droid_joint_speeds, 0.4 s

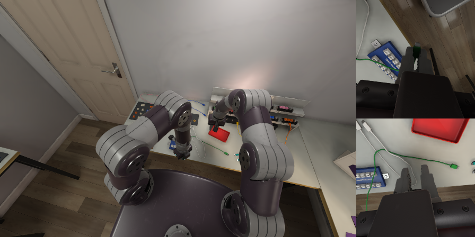R joints -11 43 25 80 -1 30 7, 505 -106 172, 4 0 -100, 8 -100 1, 21. L joints -29 17 59 98 20 5 -122, 292 51 125, -1 -3 -100, -75 66 -1, 11. Torso joints 838. Base. Camera 13 17 905, 57 13 -81, 22 -98 0

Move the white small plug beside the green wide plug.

[-0.31, 0.64, -0.28, -0.70, 0.00, 0.32, -0.17, 0.78, 0.02, -0.03, 0.03, 0.00, 0.01, 0.00, -0.02, 1.00, 0.000, 0.000, 0.000, 0.000]
